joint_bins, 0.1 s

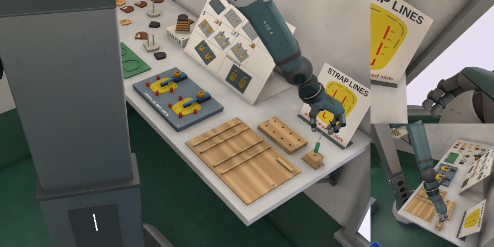R joints 104 83 62 -2 0, -90 -672 964, 0 0 -100, -24 -97 0, 28, tips 15 25 124, 24 68 125, 6 68 125. Torso joints 954. Base. Camera -922 -91 1823, 72 -15 -67, -19 -98 2

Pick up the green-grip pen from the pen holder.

128 128 127 128 128 76 128 128 128 128 128 128 128 128 128 128 128 128 128
